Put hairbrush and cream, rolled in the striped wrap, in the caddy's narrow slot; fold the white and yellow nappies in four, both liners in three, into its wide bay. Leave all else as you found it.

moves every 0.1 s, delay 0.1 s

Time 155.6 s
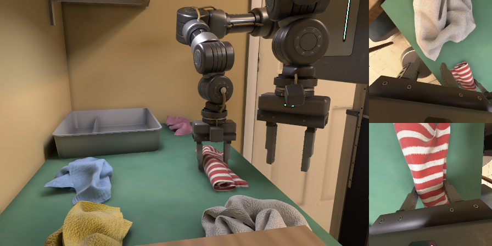C513 R516572423500600500600500510060e502474474 L544547366500600500418500557051e545448314

hold
R500500500500500500497
hold
R500500500500500500497
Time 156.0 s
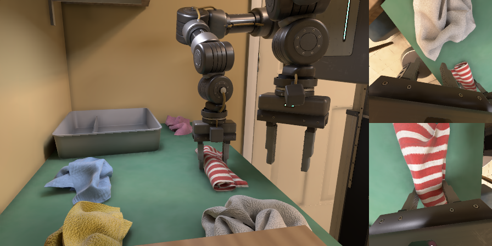C513 R516572423500600500600500510054e502474474 L544547366500600500418500557051e545448314

hold
R500499500500500500497
hold
R500500500500500500497
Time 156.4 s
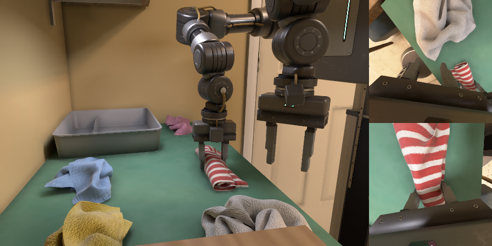C513 R516572423500600500600500510048e502474474 L544547366500600500418500557051e545448314

hold
R500500501500500500497
hold
R500500500500500500497
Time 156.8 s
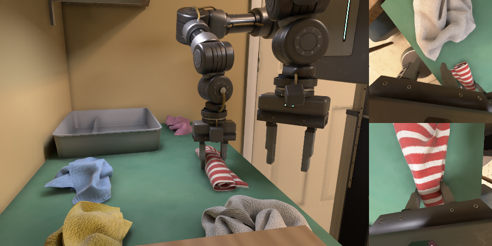C513 R516572423500600500600500510043e502474474 L544547366500600500418500557051e545448314

hold
R501500500
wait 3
R500498500
R500495500
R500490500
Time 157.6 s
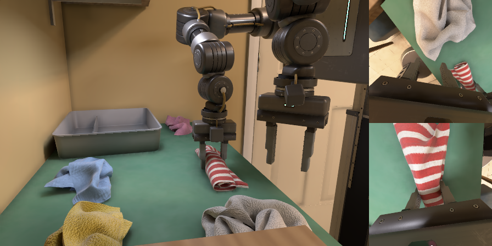C513 R516572423500600500600500510043e502474474 L544547366500600500418500557051e545448314

R500488500
R500486500
R500487501
R500488501
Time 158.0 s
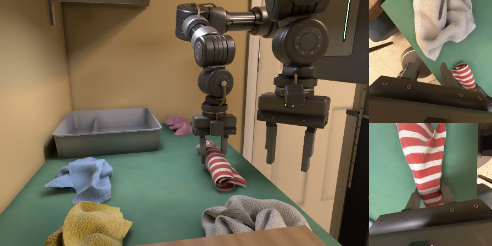C513 R516567423500600500600500510043e502471474 L544547366500600500418500557051e545448314

R500491500
R500495500
hold
hold
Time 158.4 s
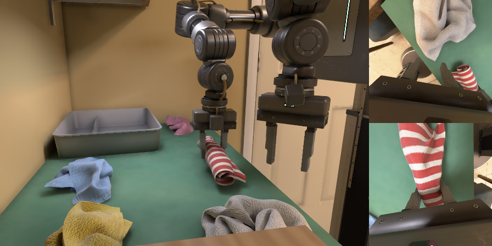C513 R516565423500600500600500510043e501468475 L544547366500600500418500557051e545448314

hold
R498494501
R495487502
R491479504
R489474506
R488471507e498475512
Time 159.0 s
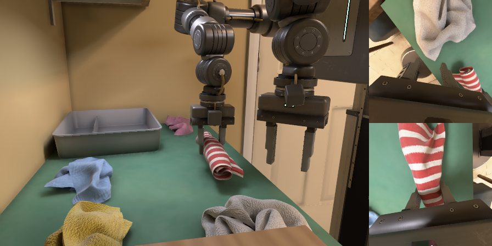C513 R514560424500600500600500510043e501465477 L544547366500600500418500557051e545448314

R487472508e498475514
R484477510500499500500e498481515
R480483514e498485517
R477490517500498500500
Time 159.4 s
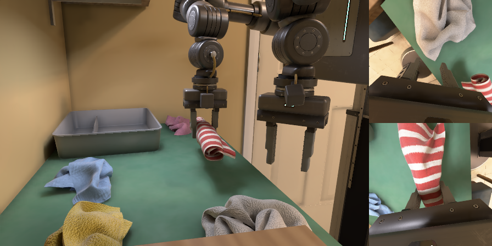C513 R509550427500600500599500510043e500457482 L544547366500600500418500557051e545448314

R475495520500497500500 L500500501
R475497520500497500500
R474498521500497500500
R474497521500497500500
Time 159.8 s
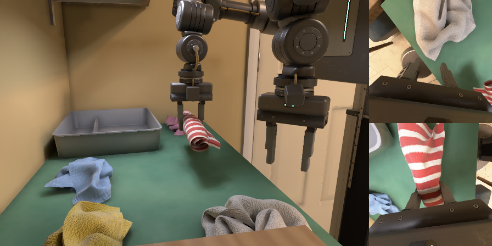C513 R499547434500600500599500513043e499454489 L544547367500600500418500557051e545448314

R475497521500497500500
R475497521500497501500
R474497520500497501500
R474497520500497500500
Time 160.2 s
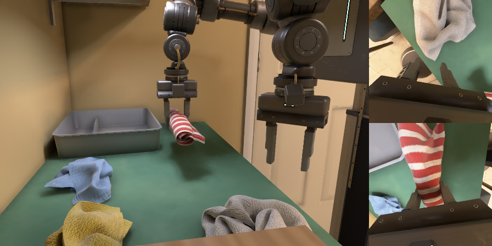C513 R489547442500600500598500517043e499453497 L544547367500600500418500557051e545448314

R475497520500498500500
R480498517500498500500
R484498513
R492499506500499500500
